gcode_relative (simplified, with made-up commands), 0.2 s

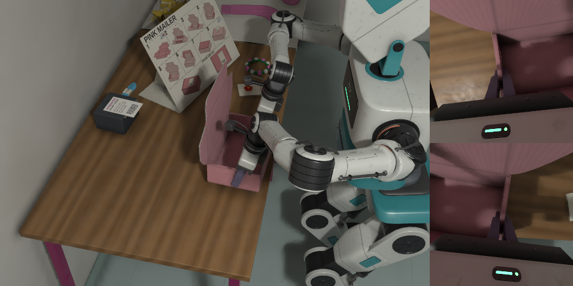R 396 -118 57, 25 -6 -97, -23 -97 0, 9. L 450 116 62, 26 -6 -96, -23 -97 0, 9. Base. Camera 455 1159 1247, 4 -71 -70, -100 -6 0

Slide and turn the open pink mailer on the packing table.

T1 G91 G1 X0.1 Y0.6 Z-0.3 A-0.2 B-0.2 C0.2 S5.5
T2 G91 G1 X0.0 Y0.0 Z0.0 A0.0 B0.0 C0.0 S5.8
M100 (base) 33.0 1.0 4.1
